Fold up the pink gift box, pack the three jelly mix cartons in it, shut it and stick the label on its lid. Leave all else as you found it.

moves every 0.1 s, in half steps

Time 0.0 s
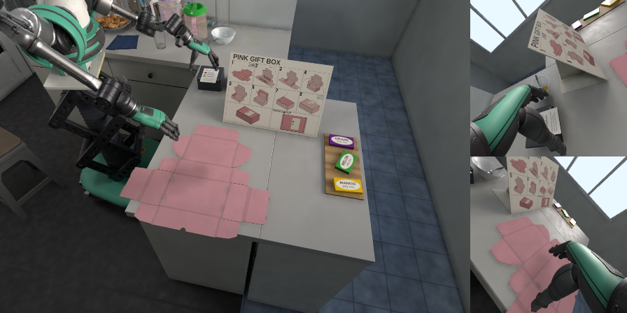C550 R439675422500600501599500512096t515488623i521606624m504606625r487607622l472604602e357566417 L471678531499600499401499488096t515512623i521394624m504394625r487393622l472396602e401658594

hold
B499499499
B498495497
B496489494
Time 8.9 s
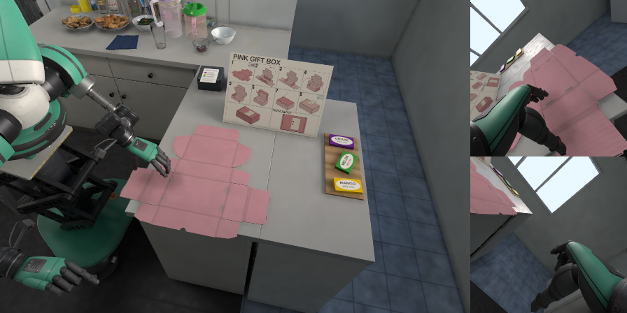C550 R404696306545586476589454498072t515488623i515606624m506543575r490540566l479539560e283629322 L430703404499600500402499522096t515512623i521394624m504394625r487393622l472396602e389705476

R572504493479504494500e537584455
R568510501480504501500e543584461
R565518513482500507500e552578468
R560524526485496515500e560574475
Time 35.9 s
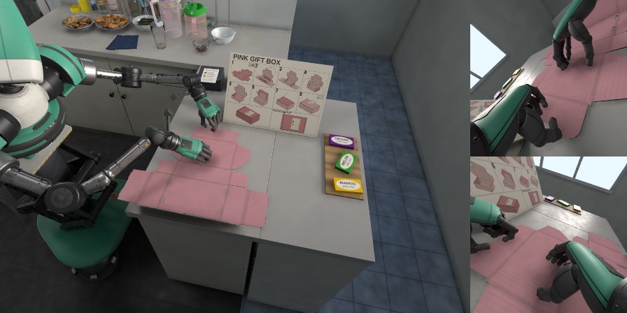C550 R468713437511593536599493486059t513509624i521583625m504584625r488585621l473584611e376687367 L480716471513598484440521577013t524472605i517431607m506456574r490460566l478461560e387692531

L502494500492498495500t494503501
L500494498492500497500t493504502
L500492496494500496500
L502490496494500494500
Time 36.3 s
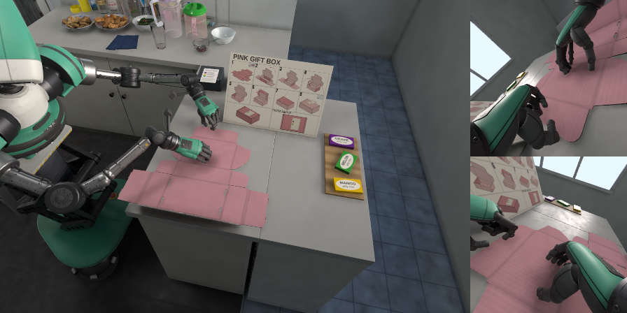C550 R468713437511593536599493486059t513509624i521583625m504584625r488585621l473584611e376687367 L480714471517596479440527576016t518475606i517431607m506457574r490460566l478461560e385693533

L502492496494500494500
L502492496494500496500
L502494498496500498500
hold
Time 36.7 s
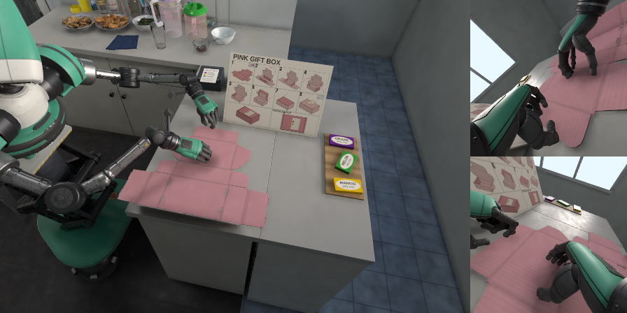C550 R468713437511593536599493486059t513509624i521583625m504584625r488585621l473584611e376687367 L480711470520595475441532574017t517475606i517431607m506457574r490460566l478461560e384694533

hold
hold
L500508506504512504500
L495514512510526505500
L495514514510530505500
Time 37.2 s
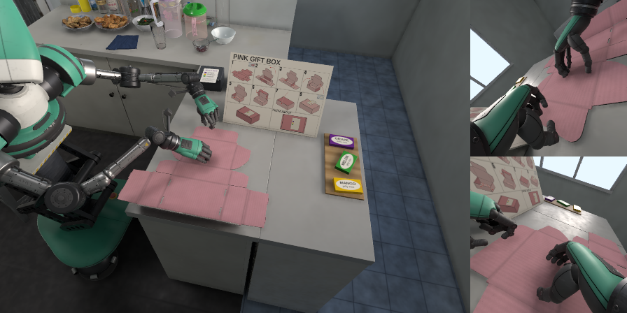C550 R468713437511593536599493486059t513509624i521583625m504584625r488585621l473584611e376687367 L479712471516596477448529580017t517476606i517431607m506456574r490460566l478461560e385693532

L495512516510530505500
L493512517513530507500
L493512515513530507500
L493512513511530507500
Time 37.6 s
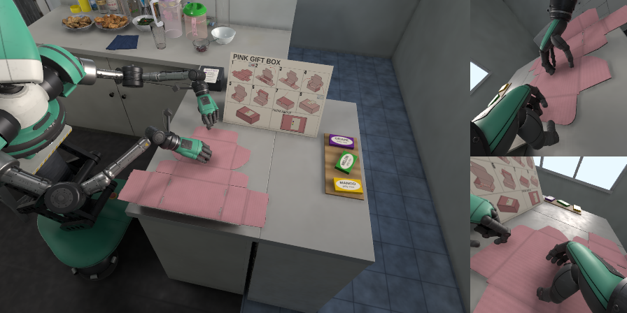C550 R468713437511593536599493486059t513509624i521583625m504584625r488585621l473584611e376687367 L476715474508598482466519592017t517476606i517431607m506457574r490460566l478461560e390689529

L495514512510528505500
L498520506508518503500
L500526500506506504500
L499520492
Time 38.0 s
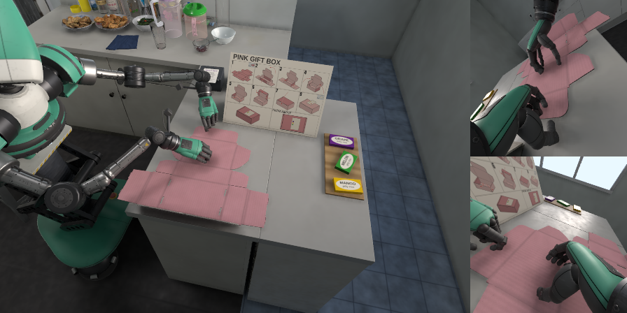C550 R468713437511593536599493486059t513509624i521583625m504584625r488585621l473584611e376687367 L475719476503599487479513597017t517476606i517431607m506457574r490460566l478461560e393688526

L499510486502500500500
L499506484
L499504484
hold
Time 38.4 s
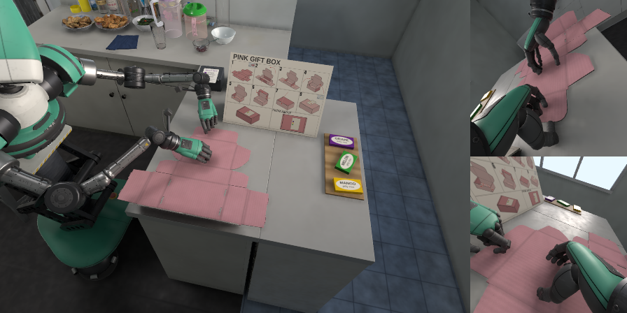C550 R468713437511593536599493486059t512509624i521583625m504584625r488585621l473584611e376687367 L474719474503599489479512597018t516477607i517431607m506456574r490460566l478461560e393688526

L501506490
Lt502498499
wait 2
L501504490492500501500t503497498
L499502488486500499500t503496498
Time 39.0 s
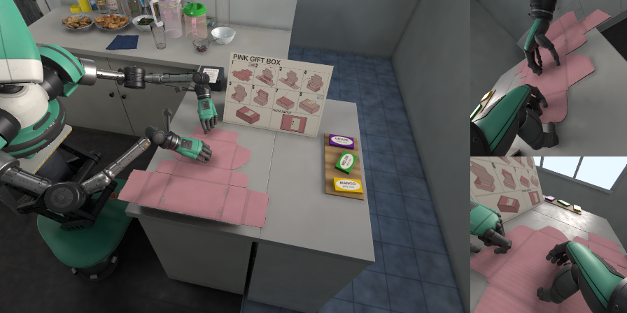C550 R468713437511593536599493486059t512509624i521583625m504584625r488585621l473584611e376687367 L474719473503599487479513597019t515478607i517431607m506456574r490460566l478461560e393689525

L499500488484500497500
L501496488484500497500t504495498
L501494488486500499500
R500524504 L499494486486500499500t504493497
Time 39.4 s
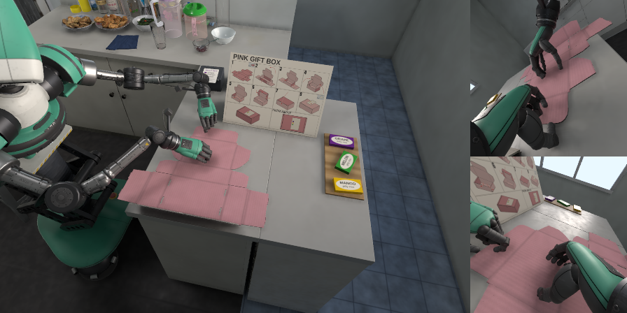C550 R468713437511593536599494486059t512509624i521583625m504584625r488585621l473584611e376687367 L474718473505597477480523595020t516479608i517431607m506457574r490460566l478461560e391691526

L499496486
Lt505491496
hold
Lt505490495
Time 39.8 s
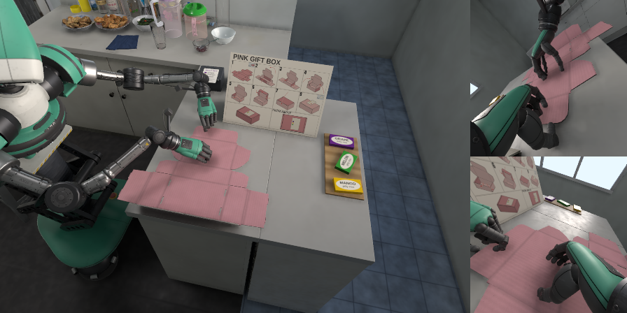C550 R468713437511593536599494486060t512509624i521583625m504584625r488585621l473584611e376687367 L474717473506596474480527594020t515479607i517431607m506456574r490460566l478461560e391691527

L501500486498500500500
L499498486494500498500t506489495
L499496486490498499500t505490496
L499494486488498499500t505491497
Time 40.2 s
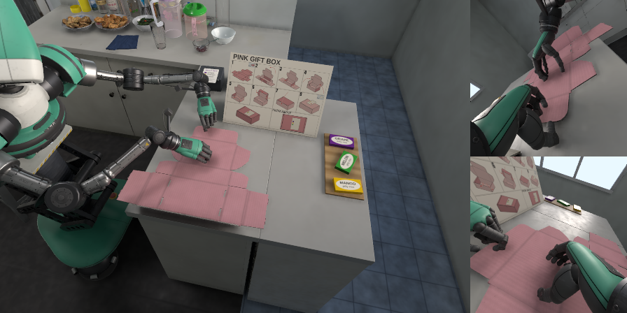C550 R468713437511593536599494486060t511509624i521583625m504584625r488585621l473584611e376687367 L474717473507595471480530593018t516477605i517431607m506456574r490460566l478461560e390692527

L499492486488500499500
L499494484490500499500
L499494482490500499500t505492498
L499494484490500499500
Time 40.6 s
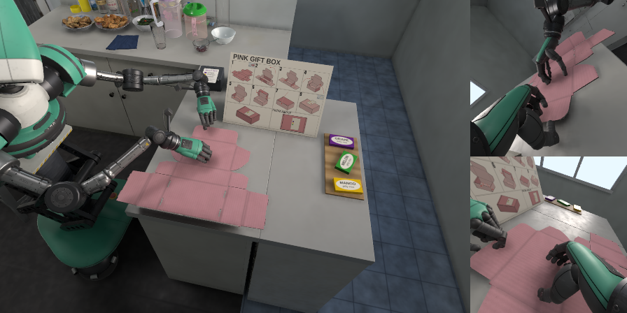C550 R468713437511593536599494486060t511509624i521583625m504584625r488585621l473584611e376687367 L474715472508593464481537591017t517476605i517431607m506456574r490460566l478461560e389693527

L499494486492500499500t505492499
hold
Lt505492499
hold
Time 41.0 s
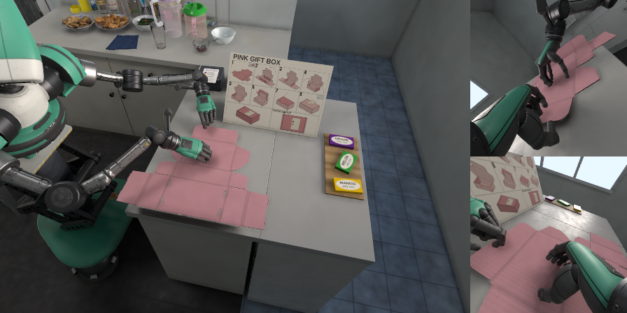C550 R468713437511593536599494486060t511509624i521583625m504584625r488585621l473584611e376687367 L474714472509592461481540590018t517477606i517431607m506456574r490460566l478461560e389693527

hold
L499500484496500500500
L499496482494500500500
L499494482494498500500
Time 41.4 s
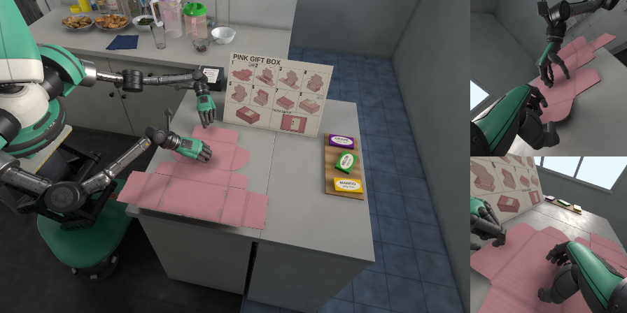C550 R468713437511593536599494486060t510509624i521583625m504584625r488585621l473584611e376687367 L474713471509591459481542589019t517478607i517431607m506457574r490460566l478461560e389694527

L499494480494498500500
L499494482494500500500t504491498
L499492482494500500500
L499492482494500498500
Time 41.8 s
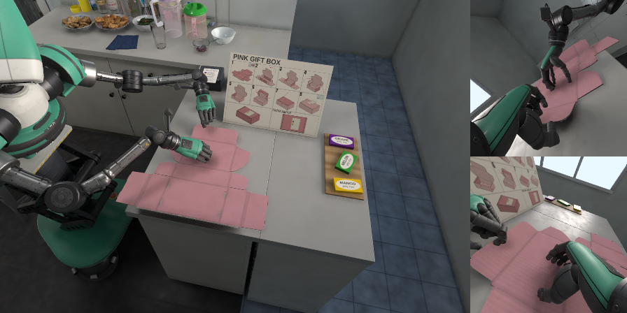C550 R468713437511593536599494486060t511509624i521583625m504584625r488585621l473584611e376687367 L474711470510589456481545588019t517477607i517431607m506456574r490460566l478461560e389694527

L499494482494500498500
hold
Lt504491499
hold
hold
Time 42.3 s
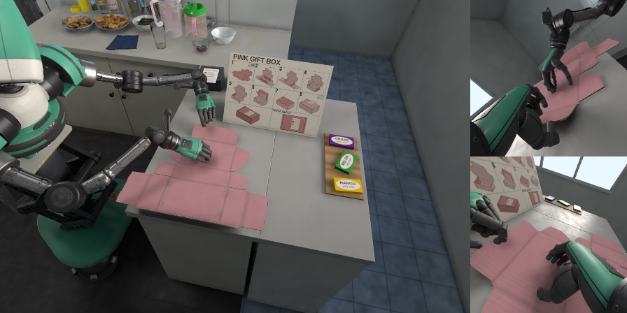C550 R468713437511593536599493486060t513509624i521583625m504584625r488585621l473584611e376687367 L473710469510589455482546587018t517477606i517431607m506457574r490460566l478461560e388694527

L499500480
L498494476
L498492472t504491499
L498492472
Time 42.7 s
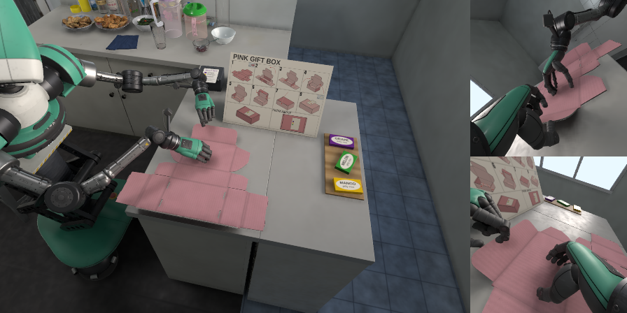C550 R468713437512593536599493486059t513509624i521583625m504584625r488585621l473584611e376687367 L473707468510589455482546587017t517476605i517431607m506456574r490460566l478461560e389694526

L498494472
L498498474498498502500
R500524504500502500500 L498500474496498500500t502497501e498504502
L498500474494500500500t501499502
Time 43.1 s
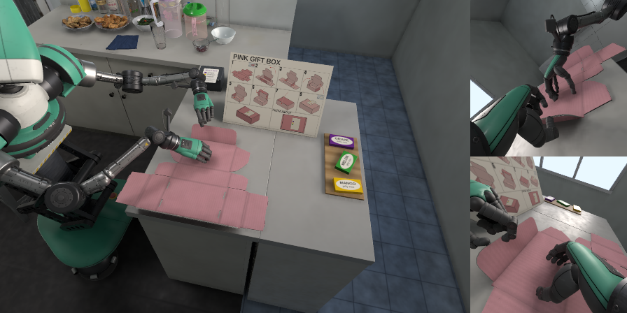C550 R468713437512593536599493485059t514509624i521583625m504584625r488586621l473584611e376688367 L472704463510588454482547586010t519469603i517431607m506456574r490460566l478461560e389694526

L498498474492500499500t501502503
L498498472490500499500t499504504
L498500468492500499500t498504504i500501500
L497504466t498502503i500502500
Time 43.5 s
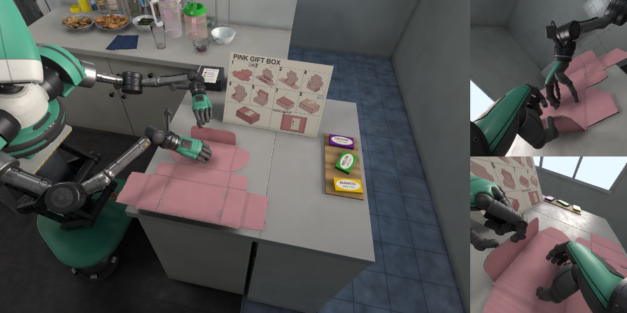C550 R468713437512593536599493485059t514510624i521583625m504584625r488586621l473584611e376688367 L471702458511585449483553583011t519470604i517431607m506457574r490460566l478461560e389696525

L495514466i500501500
L493522464t499497501i501504499m500500498r500499498l500499499
L493526462496498500500t500493499i502509496m500500497r500500497l501500497
L493528460492500499500t501489496i503514493m500500497l501499497
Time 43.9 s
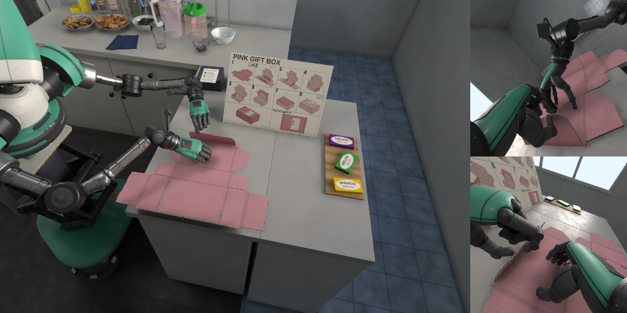C550 R468713437512593536599493485059t514510624i521583625m504584625r488586621l473584611e376688367 L469704451511585448482553583004t518465603i518436606m506457572r490460564l479461558e388698523

L495528464492500499500t501488496i502514494m500500497r500500497
L496524472494500498500i501508498m500500497r500500497l501499497
L502504506t501499501i500501502m500500497r500500497
L511482539t499513505i498490505m500500502r499499504l500500503
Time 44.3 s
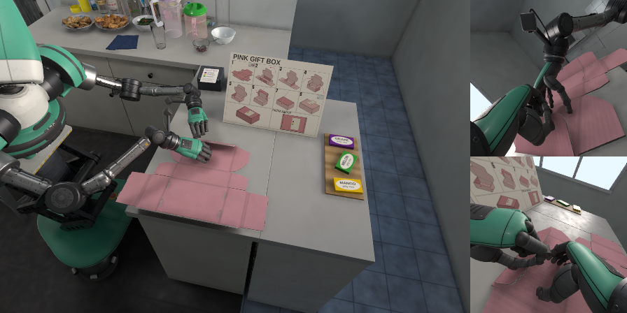C550 R468713437512593536599493485059t514509624i521583625m504584625r488586621l473584611e376688367 L468707446512582444483557580000t518457602i520445603m506456569r491460561l479460555e386701521

L516474557506498502500t499513505i498490505r499499504l500500503
L516478557510500503500t499513505l500500503
L516478553512500505500t500508502m500500502r500500502l500500502
L516474547514500505500t500507500i499497500m500500502
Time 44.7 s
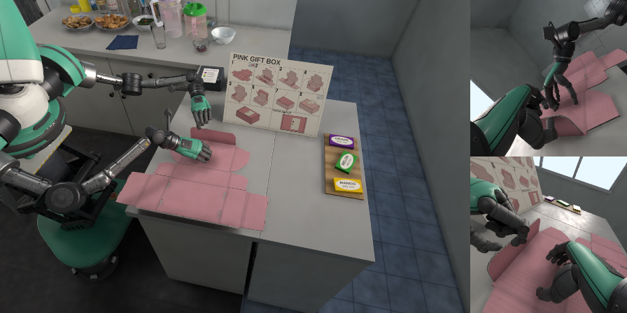C550 R468713437512593536599493485059t514509624i521583625m504584625r488586621l473584611e376688367 L471702458511586449482552584011t517472607i518436608m506457572r490459565l479460559e388696525

L512464529522500504500t500507500i499495500m500500502l500501501
L509456509526500502500t500503500m500500502
L502466500521502492500t500500499
L496484498511504481500
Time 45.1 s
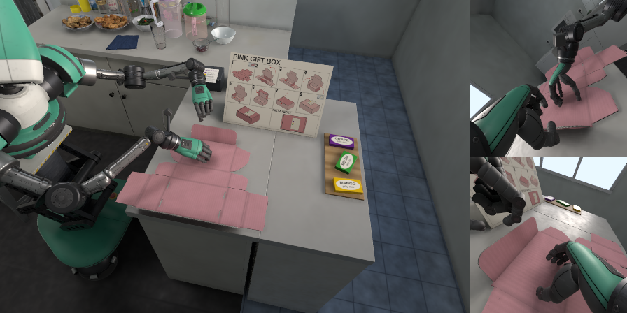C550 R468713437512593536599493485059t514509624i521583625m504584625r488586621l473584611e376688367 L472694462511592464483538591018t517477607i517431608m506457574r490460566l479461560e393688527

L492500501500506470500t500499500e476512526
L492510505493506464500
L490514505493506464500
L490514505493508464500
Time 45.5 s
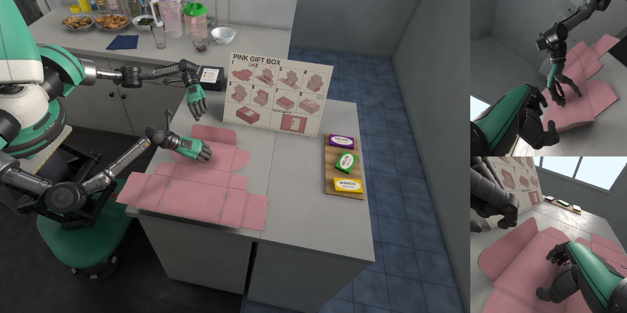C550 R468713437512593536599493485059t514509624i521583625m504584625r488586621l473584611e376688367 L470694463532586462496542591017t517476607i517431608m506457574r490460566l479461560e386692532

L492512505493508462500
L494512504493508464500
L496510502494504478500
hold
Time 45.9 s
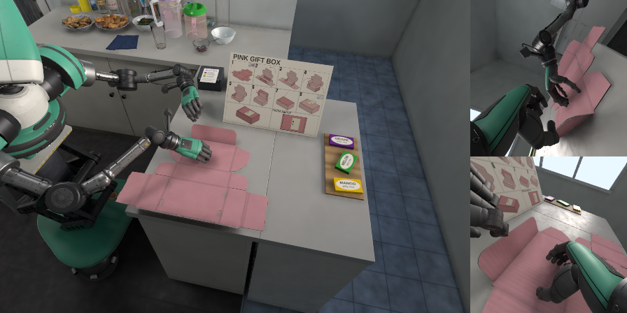C550 R468713437512593536599493485059t514509624i521583625m504584625r488586621l473584611e376688367 L469695463550575456511545589017t517476607i517431608m506457574r490460566l479461560e379698535

hold
hold
R498496498500500500500t501506500i500495500m500496500r500494500l499498499 L502532500t500495500i501505500
R491472487500498500500t501513499i500492499m500494499 L502558500
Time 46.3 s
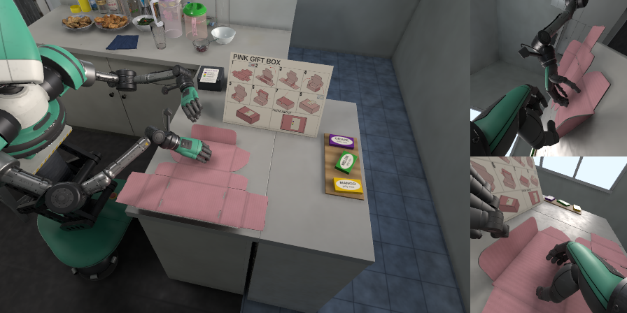C550 R468713437511593535599494486057t515511624i521583625m504583625r488585621l473584611e376688367 L469698463550575456511545589016t517475607i517431608m506457574r490460566l479461560e378699534

R475466462502492498500t501520498i500489499m500492499 L500552500
R455476435500484498500t501518497i500490499m500493499 L498530498502500500500t500499499i500502499m500500499
R444490420500480498500t500493501i500504501m500501501e455508411 L496522498t500501500i500501500m500499500
R444494416500480500500i500507501e447504412 L498520498t500502499i500502499
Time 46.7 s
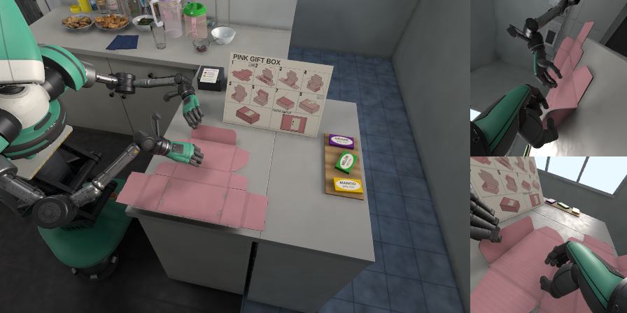C550 R460708425509593536600492495031t516528623i521572625m504576624r488580621l472582610e370689353 L469706463550575456511544589010t517471606i518436607m506457574r490460566l479461560e376702534

R455500433500484502500e455502433 L500514500t500501500i500500501m500500501
R478500468 Lt500495500i500505500
Lt500496500
R500500500 Lt500496500i500505500
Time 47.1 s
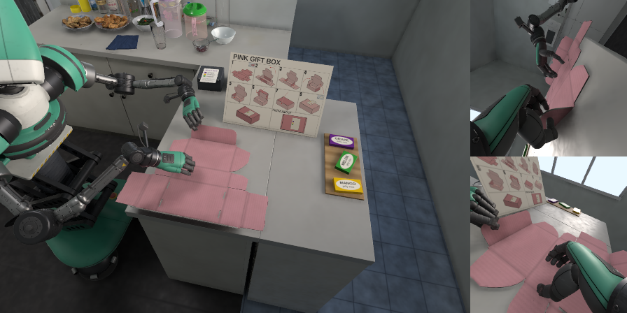C550 R454708416506593537600493502049t515515625i521579625m504579625r488580621l472582610e364689344 L469708463550575456511544589006t517469606i518439608m506457575r490460566l479461560e376702533

R500500500500500500500 L500500500t500497500i501505500
Li501505500
Lt500497500i501505500
Lt500497500i500505500
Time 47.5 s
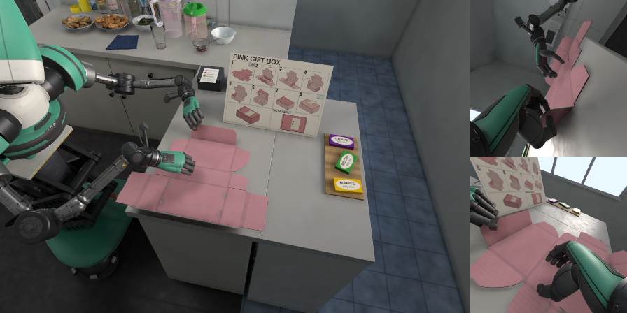C550 R454708416506593537600492502049t515515625i521579625m504579625r488580621l472582610e364689344 L469708463550575457511544589000t517466606i519445608m506457575r490460566l479461560e376702533

Lt500497500i500504500
R498500498 Lt500496500
R484498477500494500500 L498498500t500500499i500501499
R469496454502488500500 L496496500498502500500t501496497i501505497m500500498r500500498l500500499
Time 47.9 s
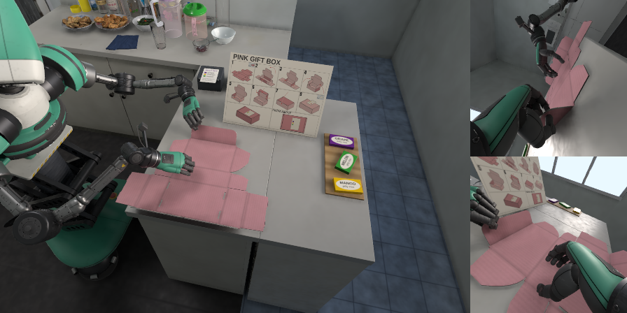C550 R453708415506593537600493503049t515515625i521579625m504579625r488580621l472582610e362689342 L469708463550575456511544589000t517464607i519448608m506457575r490460566l479461560e376702533

R455494433502484500500 Lt501493495i502509494m500500497r500500497l501500497
R446494422500482500500 L498498500500500500500t501490495i502510494m500500497
R446494418500480500500 Li502509494m500500497r500500497l501499497
R446498420500480500500 Lt501489495i502510494m500500497r500500497l501499497
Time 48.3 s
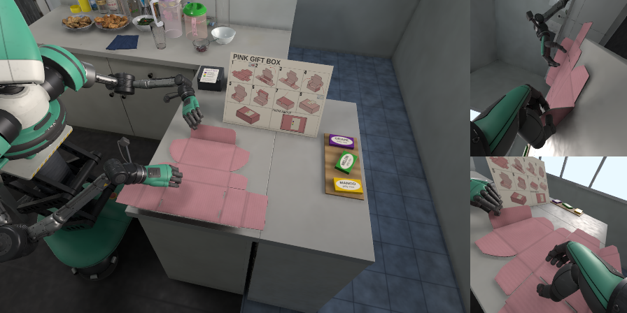C550 R442707399501592538598492516049t515514625i521579625m504579625r488580621l472582610e350688330 L468707463549575456511545589000t518463606i519449608m506457571r490460563l479461557e375702533

R457518435500484502500 Lm500500497
R471540456500488502500 Lm500500497r500500497l500500498
R486548477
R495540492 L500498498502500500500m500500497r500499497l500500498
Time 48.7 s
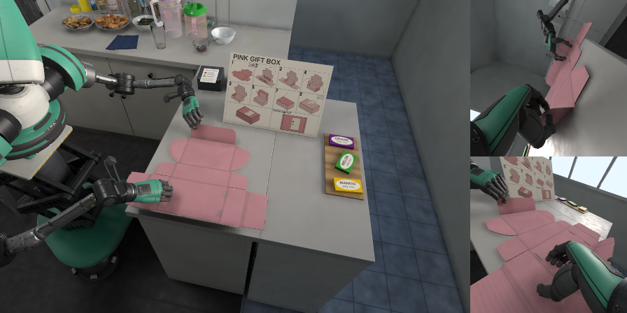C550 R435713389498592538597492525050t515514625i521579625m504579625r488580621l472582610e340688324 L468707463549575456511545589000t518463606i519449608m507456567r490460559l479460554e375702533

R498522500 L497474490514500497500
R498520500r499500501 L497446480528500494500m500500497r500499498l500499498
Rt498500500r499500501 L496430474534500493500
L496428472534498493500
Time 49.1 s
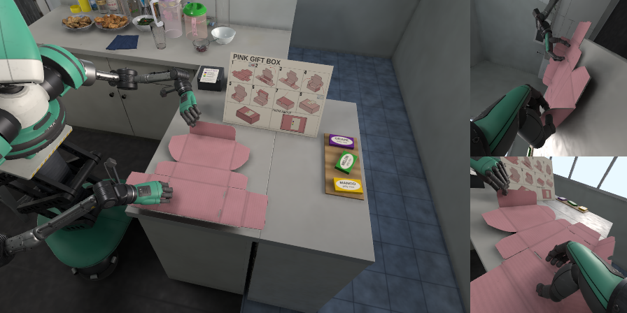C550 R435714389498592538596492525050t516514624i521579625m504579625r488580621l472582610e339688324 L468698460552579468513530595000t517463606i519449608m507456564r490459557l478459552e381696535

L496430472530498494500m500499499r500499499l500499499
Rr498500501 L496430468524500494500
Rt497500500 L493432464520500497500
L493432460520500497500
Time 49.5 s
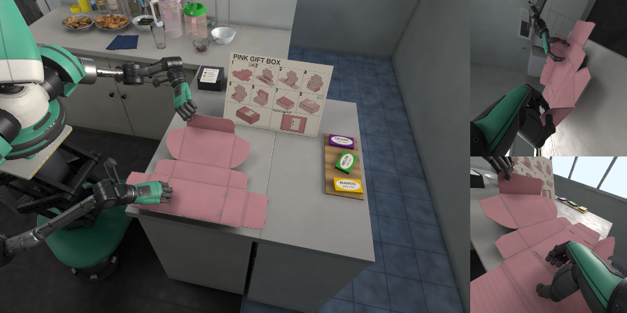C550 R435714389498592538596491525050t516514624i521579625m504579625r488580621l472582610e339688324 L466684454555582484514511598000t517463606i519449608m507456563r490458556l478458551e391687531

Rt497500500r498500501 L493436456520500497500
Rt497500500 L492438452518500495500
L490442447518498495500
Rt496500500 L490446445518498497500
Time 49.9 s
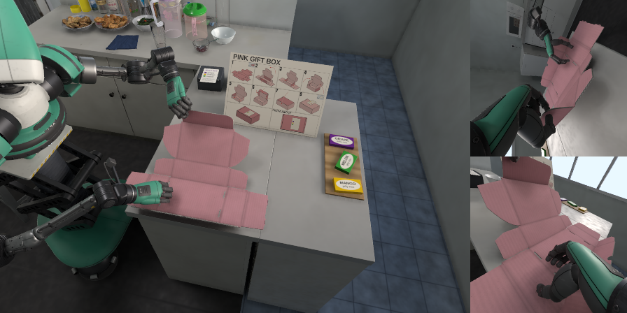C550 R435714389499593538596491525050t516514624i521579625m504579625r488580621l472582610e339688324 L464671444558581495514496599000t517463606i519449608m507455563r490458556l478458551e401678521

L490452441520500497500
L489456437522500494500i502511492m500499499r499499500
Rr498501501 L487462437521502488500
L487468439521504482500
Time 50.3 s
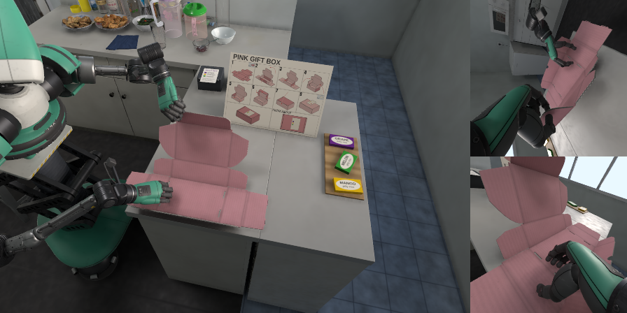C550 R435714389499592538596491525050t516514624i521579625m504579625r488580621l472582610e339688324 L461661431562578507514481597000t518462606i520449609m507455563r490457556l478458551e408668508

L488476441522506478500
Rt496500500 L488482441522508476500
L488484441522508474500
L488484443520508474500
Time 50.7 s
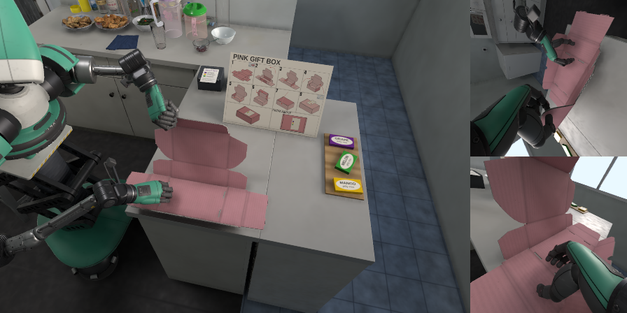C550 R435714389499592538596491525050t515514624i521579625m504579625r487580621l472582610e339688324 L459657419575565515514462592000t517462606i520449609m507455562r490457556l478458551e410661497

Rt496501500 L493488462513506483500
L499494486506502494500
hold
Rt495500500
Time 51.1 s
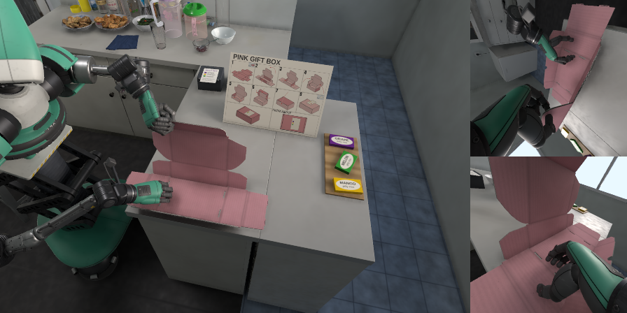C550 R435714389499592538596491525050t515514624i521579625m504579625r487580621l472582610e339688324 L458655414580558517513456589000t518462606i520449609m507455562r490457556l478458551e410659493

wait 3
L500498498
hold
Rt495501500
Rr499502502
hold
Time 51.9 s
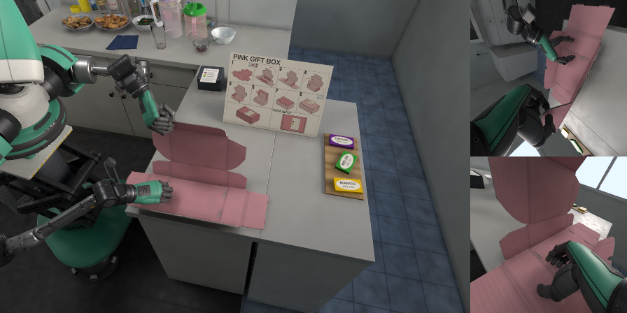C550 R435713389499592538596491525050t515514625i521579625m504579625r487580622l472582610e339688324 L458655414580558517513456589000t518462606i520449609m507455562r490457556l478458551e410659493

L505504516494498504500
L512516553483496511500
Rr498502501 L518528583475494516500
L521536593473494520500
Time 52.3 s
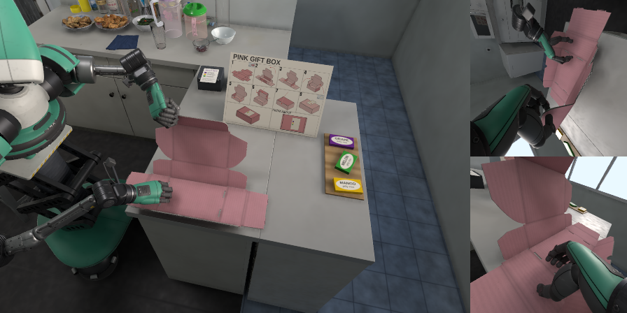C550 R435713389499592538597491524050t515514625i521579625m504579625r487580622l472582610e339688324 L460659427574566511513470594000t518462606i520449608m507455562r490457556l478458551e409665503

Rt495500499r498502500 L520544587474494522500t501495497i501507495
L518552579476494522500t500499500i500501500
L518556577478496522500t500501500i500499500
L518556577478498522500t500502500i500498501e459534569
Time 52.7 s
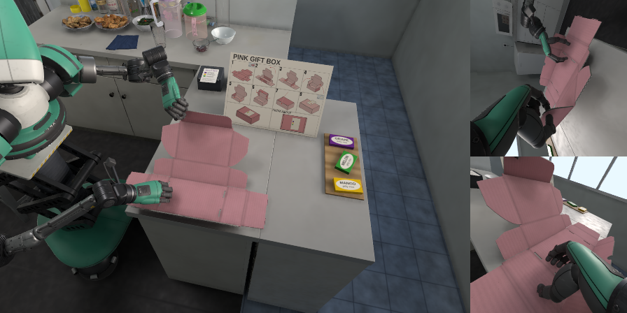C550 R435714389499592538596491525050t515514624i521579625m504579625r487580621l472582610e339688324 L463670444562578499514490599000t518464607i520448609m507455562r490457556l478458551e402676520

L518550579477494520500t500502500i500498500
L512538585479488516500t500503500i500497500
L509532588483482513500t500507501i499490499m500501504r500502502l500501501
Rr499501501 L503534588487478513500t499511500i497485499m500502507r500501504l501502505
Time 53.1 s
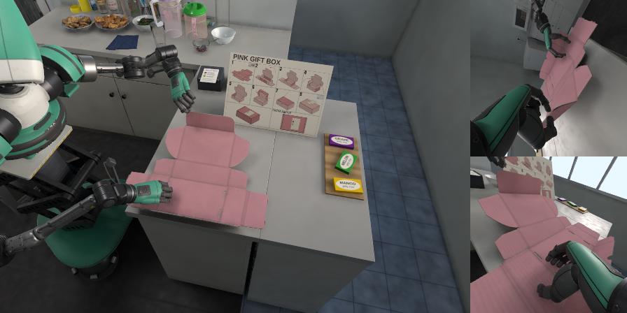C550 R435714389499592538597491525050t515514624i521579625m504579625r487580621l472582610e339688324 L465678463554584493504506600006t518469607i520441609m507455564r490458557l478459551e391681534

Rt496500500 L500538586489476513500t499510499i497487499m500502508r501503505l500501504
L500540586489474513500t499505499m500501507r500501506l500501503
L501540588489474513500m500500505l501502503
Rt496500501 L501540588489474513500r500499503l501502503
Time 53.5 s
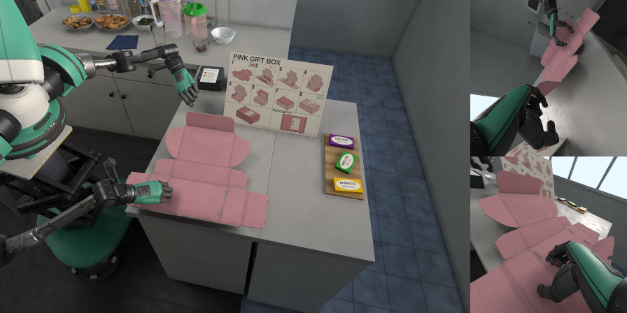C550 R435714389499592538597491525050t515514624i521579625m504579625r487580621l472582610e339688324 L464687482547588495484514598017t517476606i517431608m507457573r490460564l478461556e378681547

L501540588489474513500r500500502
L501540588491474515500r500500502l500500502
L501540588491474515500
L501538588489474513500l500499501
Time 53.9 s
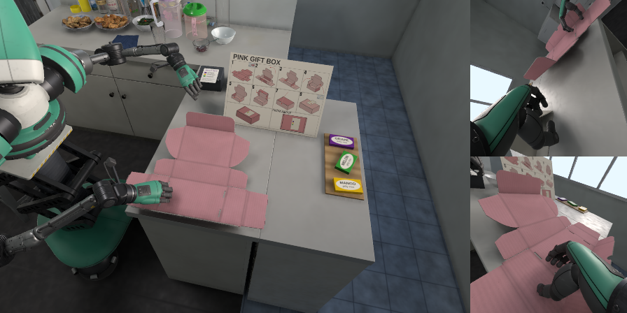C550 R435714389498592538597492525049t515515625i521579625m504579625r487580622l472582610e339688324 L463695501540592496464520591017t517476606i517431608m507457574r490460566l478462559e365677556

L499532570491478511500
Rt496499499 L501518536m500500501
hold
L502502498
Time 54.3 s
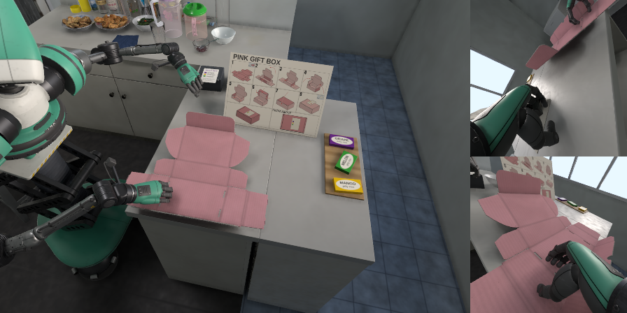C550 R435714389499592538597491525050t515514624i521579625m504579625r487580622l472582610e339688324 L463698509537593495457521587017t517476606i517431608m507457574r490460566l478461559e360677558

hold
hold
Lt503498501i500497501
Rt497500500 Lt523487503i499484508m499498514r500500502l501500501
Lt543468497i501456507m497475543r499494531l501502511
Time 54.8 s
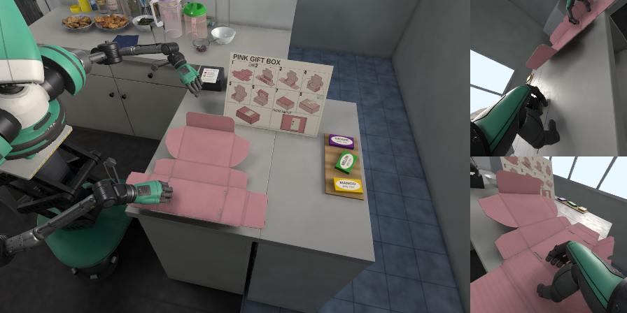C550 R435714389499592538597491525050t515514624i521579625m504579625r487580622l472582610e339688324 L463698509537593496457521588017t523473608i517426611m506457578r490460566l479461559e360677558

Lt546451484i503437492m497424546r494455554l493482539
Lt526442470i509449485m499395511r494409537l485441540
Lt499449468i509471482m501416484r494406503l479421516
Lt489468479i507490491l487435488
